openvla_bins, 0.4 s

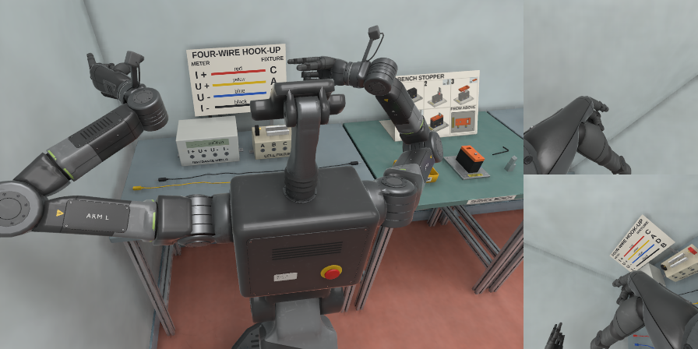R 93 -297 873, -99 3 -12, -12 -44 89, 71, tips 15 -12 123, 16 104 124, 6 44 82, -10 41 82, -21 40 83. L -363 -288 798, -10 -72 69, 99 -1 14, 72, tips 15 12 123, 15 -106 124, 6 -44 75, -10 -40 67, -21 -39 60. Base. Camera 892, -2 -76 -65

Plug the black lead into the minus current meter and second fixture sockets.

131 128 131 126 126 128 182 128 131 128 128 124 128 128 128 127 128 128 125 128 129 122 126 126 129 128 132 127 183 128 125 129 128 131 129 128 128 128 128 128 128 128 128 128 128 128 128
